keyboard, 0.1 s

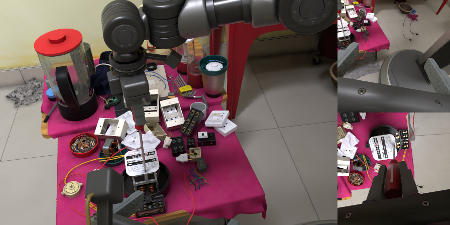R -108 524 595, 0 100 0, 25 0 -97, 20. L -19 379 250, 39 49 78, 91 -5 -42, 110. Camera 808, -6 66 75, 100 9 0

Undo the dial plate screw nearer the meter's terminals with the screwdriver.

R> a1 w1 q12 x20
